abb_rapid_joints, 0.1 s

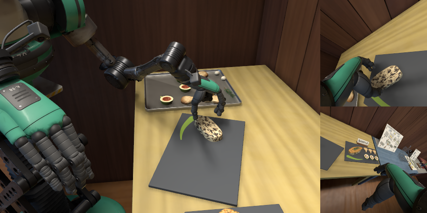R joints 84 63 -65 128 62 -87 61, 466 -183 226, 0 0 -100, 100 0 0, 96, tips 15 -12 123, 21 106 124, 4 106 125, -13 107 122, -28 104 102. L joints 26 23 -14 109 -6 -105 59, 517 300 57, 0 0 -100, -63 -78 0, 61, tips 15 -9 125, 24 -85 126, 6 -85 125, -10 -40 64, -22 -40 59. Torso joints 257. Base. Camera 773 -359 504, -47 72 -51, 85 52 -4
T_ROB_R: MoveAbsJ [84.4,63.3,-64.9,128.0,61.8,-87.0,60.8], vmax, fine, tool0;
T_ROB_R: g_MoveTo 96.0;
T_ROB_R: Set_thumb [15.0,-12.0,123.1];
T_ROB_R: Set_index [21.1,105.6,124.2];
T_ROB_R: Set_middle [4.0,106.3,125.3];
T_ROB_R: Set_ring [-12.5,106.7,121.6];
T_ROB_R: Set_little [-28.1,104.3,102.2];
T_ROB_L: MoveAbsJ [25.9,23.3,-14.0,108.6,-6.0,-104.7,59.5], vmax, fine, tool0;
T_ROB_L: g_MoveTo 60.8;
T_ROB_L: Set_thumb [14.5,-8.8,124.5];
T_ROB_L: Set_index [24.2,-84.5,125.6];
T_ROB_L: Set_middle [6.0,-84.6,125.2];
T_ROB_L: Set_ring [-9.8,-39.6,63.9];
T_ROB_L: Set_little [-21.8,-39.8,58.6];
Set_torso [257.1];
Set_base [0.0,0.0,0.0];

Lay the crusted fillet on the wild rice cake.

T_ROB_R: MoveAbsJ [84.4,63.2,-64.9,128.0,61.8,-87.1,60.8], vmax, fine, tool0;
T_ROB_L: MoveAbsJ [22.8,27.9,-7.3,113.2,-0.2,-103.9,53.5], vmax, fine, tool0;
T_ROB_L: g_MoveTo 64.6;
T_ROB_L: Set_thumb [15.5,-7.4,124.5];
T_ROB_L: Set_index [23.2,-86.0,125.7];
T_ROB_L: Set_middle [6.0,-86.0,125.2];
T_ROB_L: Set_ring [-9.8,-39.7,65.0];
T_ROB_L: Set_little [-21.5,-39.6,59.3];
